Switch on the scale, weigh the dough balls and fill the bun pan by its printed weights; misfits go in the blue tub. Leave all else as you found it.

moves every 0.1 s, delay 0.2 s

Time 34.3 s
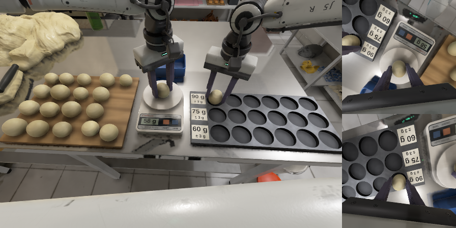C556 R540599335500600500410500544048e598506294 L491592336500600500417500444048e430508296 E496556

L500500500500500500497
hold
R500500500
hold
hold
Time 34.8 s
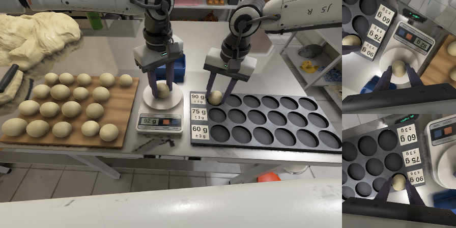C556 R540599335500600500410500544048e598506294 L491592336500600500417500444048e430508296 E496556

hold
R500500500500500500520 L500500500500500500517
hold
hold
hold
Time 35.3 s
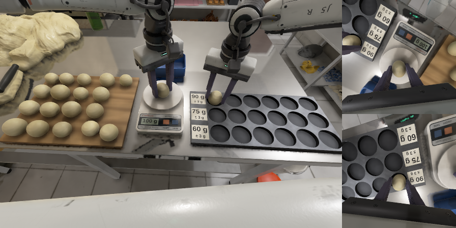C556 R540600335500600500410500544048e598506294 L491592336500600500417500444047e430508296 E496556

hold
hold
R500496499 L500496500
R500490499 L500490500
R498482500 L497482502
R494475501500501500500 L491477505e496487495
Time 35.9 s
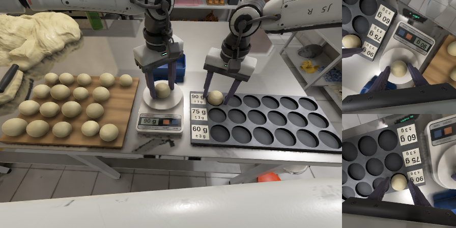C556 R540599335500600500410500544068e598506294 L491591336500600500417500444064e430507295 E496556

R484473501500503500500 L480479510
R471475501500506500500 L468488517
R461481501499509500500 L460497522
R456487502499510500500e462489511 L458503523
R454491502500511500500 L459505522
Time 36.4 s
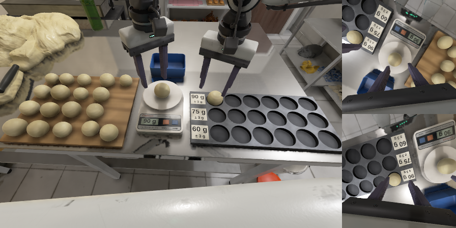C556 R532586335500600500412500548068e593501294 L482582341500600500417500444064e424504293 E496556

R453491502501511500500 L461506520
R455492501500510500500 L466506518501500501500
R458494501500510501500 L471506515
R463496501501509501500 L478506512
R468497501501507501500 L486507508
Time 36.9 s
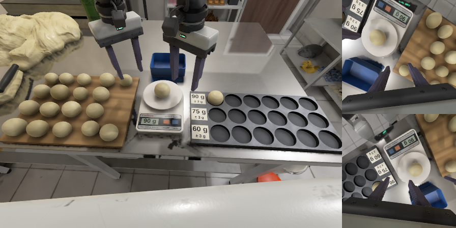C556 R507580336501600500424501565068e571497300 L460584352501600500417500444064e415508292 E496556

R476499501500505501500e477499500 L493506504
R484502501500503500500e484500500 L497503502
R491503501501502500500e491502501
hold
hold
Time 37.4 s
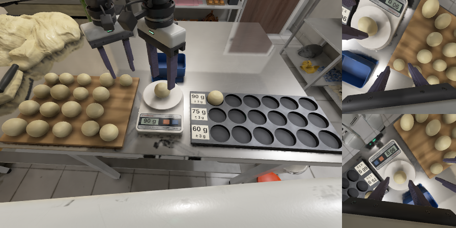C556 R491579336501600500433501574068e556498301 L453587356500600500417500444064e414511293 E496556

hold
hold
R500509501500500500497 L500509500500500500497
R500517501 L499519501
R500521500 L499523501
